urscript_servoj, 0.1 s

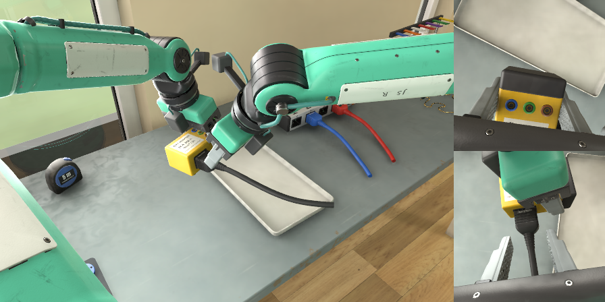R joints 103 -7 -96 83 -100 61 -136, 565 265 1033, 37 38 -85, 78 -62 5, 44. L joints -55 133 43 94 121 -52 -8, 656 302 991, 19 -27 -94, -62 -78 10, 65. Torso joints 600. Camera 71 246 1416, 79 2 -61, 1 -100 -2
servoj([1.8007, -0.1156, -1.6835, 1.4552, -1.7488, 1.0649, -2.3770]) # right
rq_move(153) # right
servoj([-0.9606, 2.3175, 0.7523, 1.6483, 2.1155, -0.9105, -0.1473]) # left
rq_move(105) # left
set_torso([0.600])

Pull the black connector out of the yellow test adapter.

servoj([1.7711, -0.1520, -1.7042, 1.3956, -1.7688, 1.0428, -2.3944]) # right
servoj([-0.9604, 2.3188, 0.7538, 1.6454, 2.1189, -0.9156, -0.1490]) # left
rq_move(128) # left
